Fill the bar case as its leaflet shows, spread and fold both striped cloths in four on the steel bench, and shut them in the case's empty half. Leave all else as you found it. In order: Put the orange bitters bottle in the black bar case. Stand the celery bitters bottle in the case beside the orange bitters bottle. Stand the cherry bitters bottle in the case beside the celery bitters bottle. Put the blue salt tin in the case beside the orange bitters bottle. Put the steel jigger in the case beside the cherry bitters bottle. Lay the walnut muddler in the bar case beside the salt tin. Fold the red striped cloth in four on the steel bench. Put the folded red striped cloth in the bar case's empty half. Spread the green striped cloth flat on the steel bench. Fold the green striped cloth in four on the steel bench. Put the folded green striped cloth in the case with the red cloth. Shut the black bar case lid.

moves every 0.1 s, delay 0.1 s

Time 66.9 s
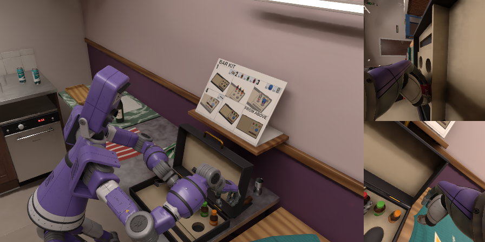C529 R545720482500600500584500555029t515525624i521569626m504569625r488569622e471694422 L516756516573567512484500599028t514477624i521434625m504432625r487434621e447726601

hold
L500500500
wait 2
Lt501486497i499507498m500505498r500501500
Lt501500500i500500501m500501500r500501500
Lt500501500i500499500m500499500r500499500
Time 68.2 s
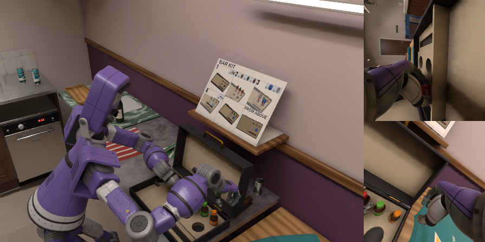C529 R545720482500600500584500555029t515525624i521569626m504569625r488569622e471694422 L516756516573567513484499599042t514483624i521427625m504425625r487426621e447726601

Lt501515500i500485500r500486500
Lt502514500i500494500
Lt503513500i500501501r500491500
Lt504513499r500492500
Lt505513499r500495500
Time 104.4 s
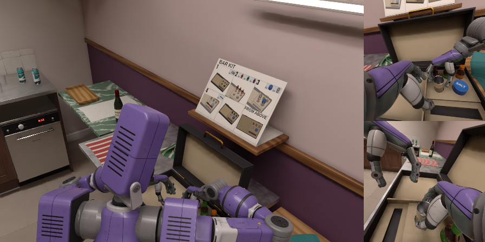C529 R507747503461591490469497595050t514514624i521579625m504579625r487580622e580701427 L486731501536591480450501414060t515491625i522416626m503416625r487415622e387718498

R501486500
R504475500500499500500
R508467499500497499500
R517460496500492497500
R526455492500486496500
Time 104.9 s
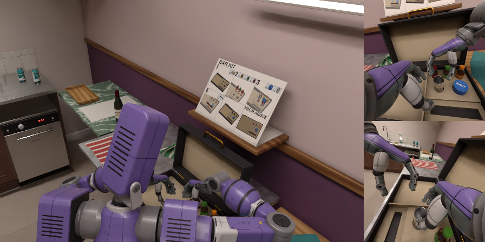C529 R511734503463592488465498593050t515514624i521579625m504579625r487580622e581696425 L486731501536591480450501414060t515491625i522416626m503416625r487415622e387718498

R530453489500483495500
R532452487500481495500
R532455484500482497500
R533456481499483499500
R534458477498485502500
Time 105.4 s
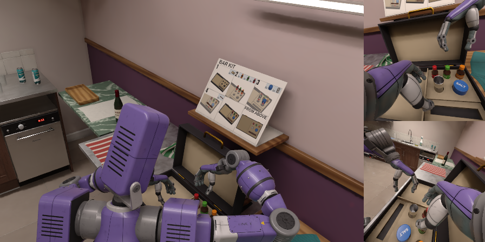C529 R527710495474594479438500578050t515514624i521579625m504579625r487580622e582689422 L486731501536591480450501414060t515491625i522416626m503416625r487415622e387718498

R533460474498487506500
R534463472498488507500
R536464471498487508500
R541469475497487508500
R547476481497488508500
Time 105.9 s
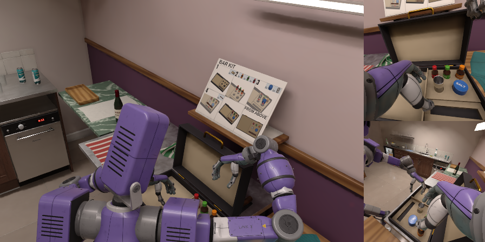C529 R546690481468590471422493562050t515514624i521579625m504579625r487580622e582685419 L486731501536591480450501414060t515491625i522416626m503416625r487415622e387718498

R552487490500498505500
R555498498502509500500
R556509505503515497500
R554516512503516497500
R553523518503517497500
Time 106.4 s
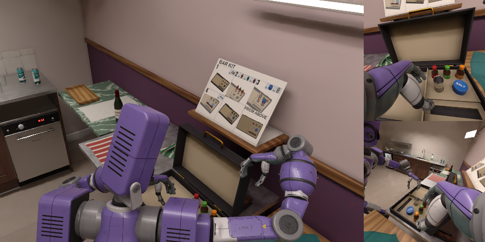C529 R573689481463590479431488571050t515514624i521579625m504579625r487580622e582686419 L486731501536591480450501414060t515491625i522416626m503416625r487415622e387718498

R548527521504517497500
R541533524504517496500
R533537526504516496500e501502501
R520543529504508496500
R508547532504499495500
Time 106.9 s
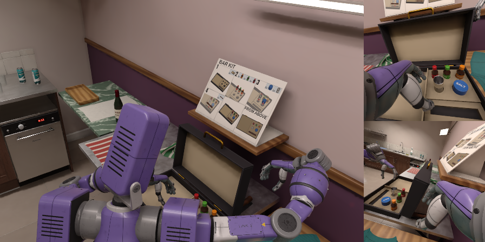C529 R592706494463593495450484585050t515514624i521579625m504579625r487580622e582688422 L486731501536591480450501414060t515491625i522416626m503416625r487415622e387718498

R495550534503494495500
R486548532503493496500
R480546529503494497500
R477546529503494497500
R477546529503494497500
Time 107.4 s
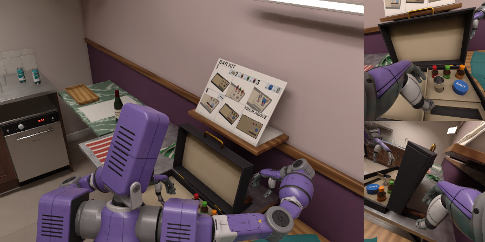C529 R585731510469595497440483578050t515514624i521579625m504579625r487580622e579699433 L486731501536591480450501414060t515491625i522416626m503416625r487415622e387718498

R478544528503494497500
R481537524502495497500
R486526517502496498500
R492514509
R497505503
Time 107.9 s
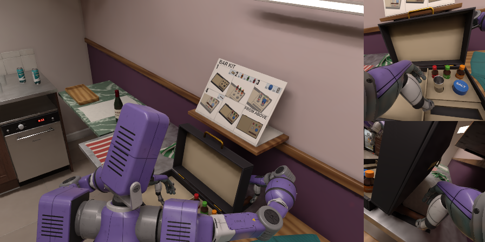C529 R576748521473596498433483572050t515514624i521579625m504579625r487580622e575707442 L486731501536591480450501414060t515491625i522416626m503416625r487415622e387718498

R500500500500500499500
hold
hold
R498504500t500505500i500495500m500495500r500495500e502497499
R496509501e500501498
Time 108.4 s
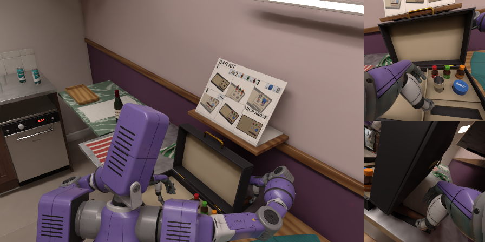C529 R576749521474596497433484572048t515515624i521579625m504578625r488579622e575706442 L486731501536591480450501414060t515491625i522416626m503416625r487415622e387718498

R495515501t500505500i500495500r500495500e499505498
R492520501t500504500i500495500m500496500r500495500
R492521500t501502500i500499500m500499500
R492521500t501509498i500495499m500498499
R493518500t500501500i500499500m501500500
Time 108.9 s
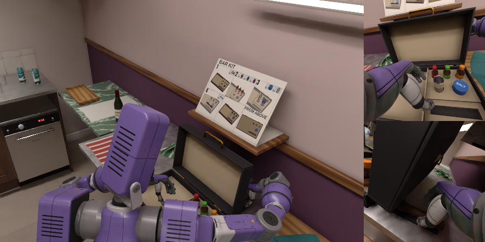C529 R572758521474596497433484572035t515522624i521572625m504573625r488572622e575710441 L486731501536591480450501414060t515491625i522416626m503416625r487415622e387718498

R495513501t500507499i500495499m500498500
R497506501t500497501i500501501m500499501
R499502500t500503500i500498500
Rt500496501i500502501
hold
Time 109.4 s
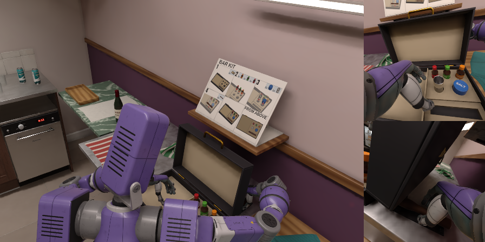C529 R571761521474596498433484572030t515526624i521569625m504572625r488572622e574711441 L486731501536591480450501414060t515491625i522416626m503416625r487415622e387718498

Rt500495501i500502500
hold
Rt500503500i500494500m500495500r500494500
Rt500504500i500495500
Rt500505500i500495500m500495500r500494500
Rt500505500i500494500m500495500r500494500
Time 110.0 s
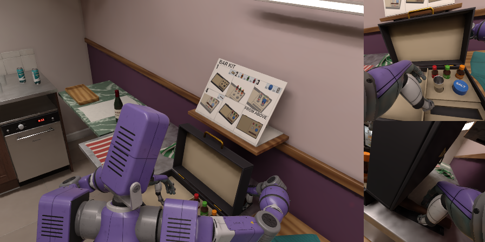C529 R571761521474597497433484572025t515526624i521566626m504567625r488567622e574711441 L487731501536591480450501414060t515491625i522416626m503416625r487415622e387718498

Rt500505500m500495500r500494500
Rt500504500i500494500m500495500r500494500
Rt500501500i500494500m500495500
Ri500498500m500495500r500500499
Rt500500499i500499499m500494499
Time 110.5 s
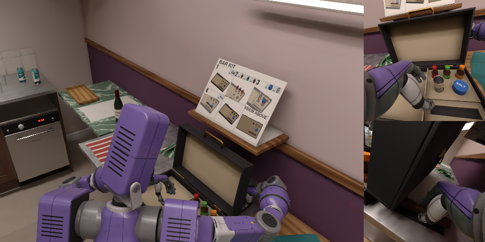C529 R571761521474596498433484572016t515529625i521560626m504560626r487560622e574711441 L486731501536591480450501414060t515491625i522416626m503416625r487415622e387718498

Rt500506498i500495498m500499499r500498499
Rt501514496i500490497m500498498r500499500
Rt502522494i499487496m500496498r500498499
R500499500t502524492i499486495m500494497r500497499
R500497500
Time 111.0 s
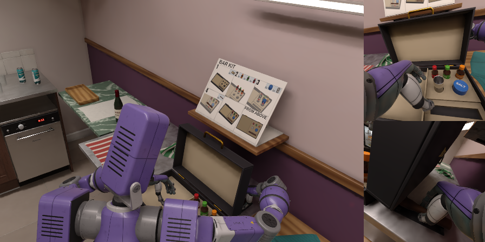C529 R571762521474596497433484572013t515531624i521559626m504559625r487560621e574711441 L486731501536591480450501414060t515491625i522416626m503416625r487415622e387718498

R503495502
R509495506i499485495m501494498
R513496510
R515496512
R515492511
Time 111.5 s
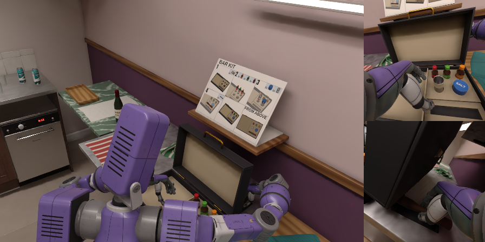C529 R575760524474596498433483572013t516531624i521559626m504559625r487559621e572711448 L486731501536591480450501414060t515491625i522416626m503416625r487415622e387718498

R515484508
R520477499500503499500
R528475485500509499500
R535475474500514499500
R538475468500515500500
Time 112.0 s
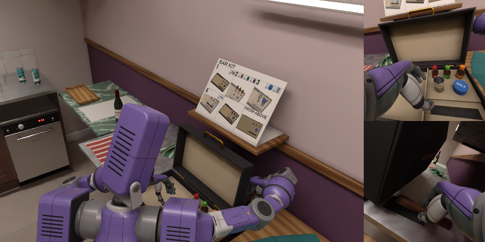C529 R586750523474597500439484577013t516531624i521559626m504559625r487559621e574705446 L486731501536591480450501414060t515491625i522416626m503416625r487415622e387718498

R537475469500515500500
R536476470500515500500
R533478473500513500500t500522493i500484494r501497499
R526483478500510501500e506485482
R518488485500507501500
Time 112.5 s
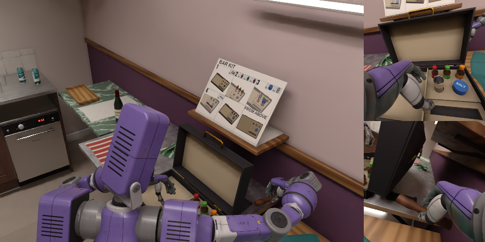C529 R604738508475597506460484590013t516531624i521559626m504559625r487559621e580698430 L486731501536591480450501414060t515491625i522416626m503416625r487415622e387718498

hold
hold
R500500500
hold
hold
R500500500 B500502498
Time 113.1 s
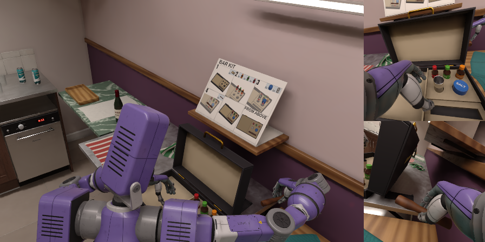C529 R608736505475596507464484592013t515530625i522558626m504558625r488559621e581696429 L486731501536591480450501414060t515491625i522416626m503416625r487415622e387718498

B501505496
B502508493
B503510491
B503513489
B503516487
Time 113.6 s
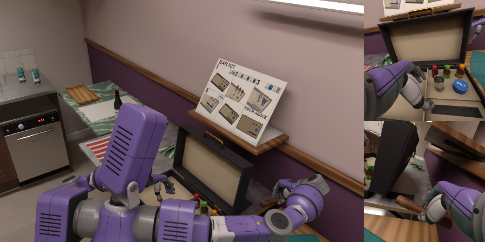C529 R606736503475596508466484593013t515530625i522558626m504558625r488559621e577696427 L485731502536591479448501415060t515491625i522416626m503416625r487415622e386718501

B504518484
B505520482
B505522480
B506525478
B506527476
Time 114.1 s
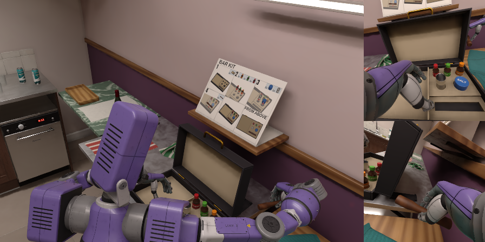C529 R603736497475596510472484595013t515530625i522558626m504558625r488559621e568696423 L482731503534591477442501418060t515491625i522416626m503416625r487415622e382718509

Rt502523492i498486494 B507529475
B507531472
B508532471
B508534470
B509536469
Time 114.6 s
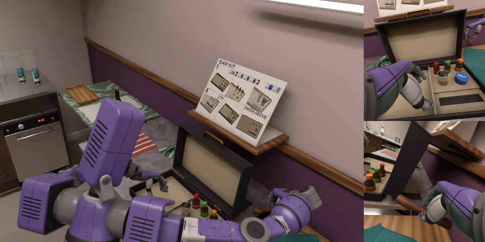C529 R596736488476596512482483597013t516530625i521559626m504558625r488559621e553696418 L476731506532591474435501424060t515491625i522416626m503416625r487415622e377718522

B509537467
B509538466
B510539465
B510539466
B510540465
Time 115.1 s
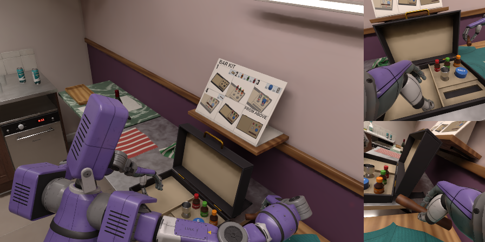C529 R586736478478596515494483598013t516530625i521559626m504558625r488559621e535696413 L469731511528591470426501433060t515491625i522416626m503416625r487415622e373718539

B510541464
B510542462
B510542463
B510542463
B510540464
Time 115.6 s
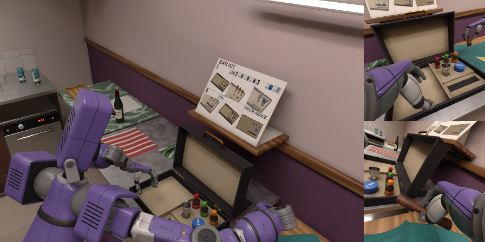C529 R573736468480596518507483598013t516530625i521559626m504558625r488559621e514696411 L462731516524591467418501443060t515491625i522416626m503416625r487415622e371718557

B510540464
B510540465
B510539466
B509538467
B509537467
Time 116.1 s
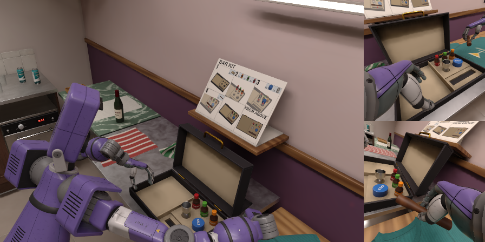C529 R561736461483596520520483597013t516530625i521559626m504558625r488559621e495696412 L456731523519591464411501454060t515491625i522416626m503416625r487415622e371718575

B509536468
B509535469
B508533471
B507531473
B507529474
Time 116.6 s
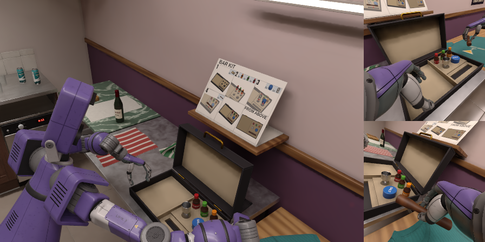C529 R549735456485596522530484594013t516530625i521559626m504558625r488559621e478696414 L452731529515591462406501465060t515491625i522416626m503416625r487415622e373718590

B507528475
B506525478
B505524479
B504521481
B504519483
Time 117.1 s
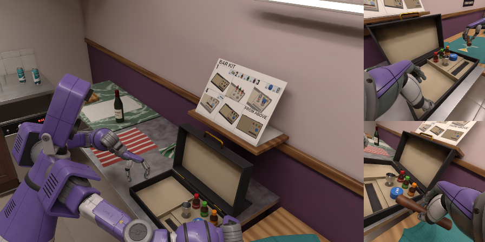C529 R540736453487596523538484591013t516530625i521559626m504558625r488559621e466696417 L450731534512591461404501473060t515491625i522416626m503416625r487415622e376718601

B504516486
B503514488
B503511490
B502509492
B501506495
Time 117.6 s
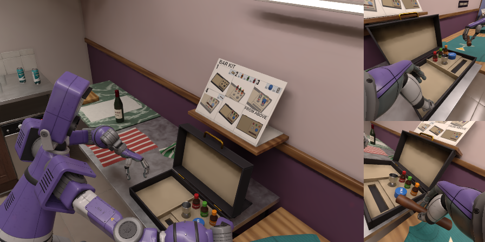C529 R534736451488596524542484589013t516530625i521559626m504558625r488559621e460696419 L448731537510591460403501477060t515491625i522416626m503416625r487415622e378718606

hold
hold
hold
hold
hold
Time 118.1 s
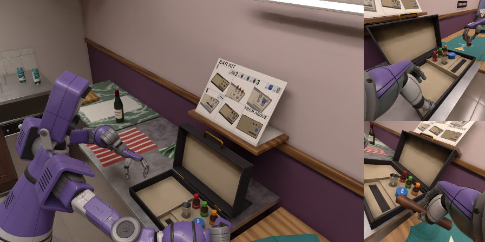C529 R534736451488596524543484589013t516530625i521559626m504558625r488559621e459696419 L448731537510591460402501478060t515491625i522416626m503416625r487415622e378718607

hold
Rt500523492i499486495e500504501
Re501509503
Re501513505
Re501513506
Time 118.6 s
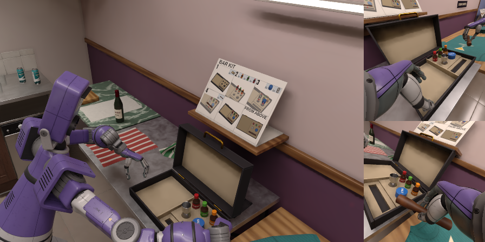C529 R534736451488596524543483589013t515531625i521559626m504558625r488559621e460699420 L448731537510591460402501478060t515491625i522416626m503416625r487415622e378718607

Re502513507
Re502513508
Re503514509
Re504513511
Re504512512
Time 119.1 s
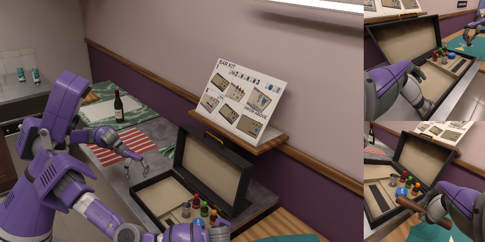C529 R534736451488596524543483589013t515531625i521559626m504558625r488559621e461707424 L448731537510591460403501478060t515491625i522416626m503416625r487415622e378718607

Re505512514
Re505511515
Re506510516
hold
hold
